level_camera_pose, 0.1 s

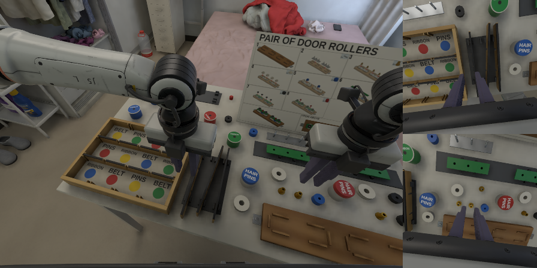R 269 412 184, 1 100 0, 97 -1 -26, 21. L -39 414 213, 0 100 0, 97 0 -26, 28. Base. Head 0 52. Camera 506, 0 79 62, 100 0 0
R567603296501600500597499474021 L490603303500600500597500474028 B500500500 E500500

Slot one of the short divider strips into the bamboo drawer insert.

L491603303500600500596500473028
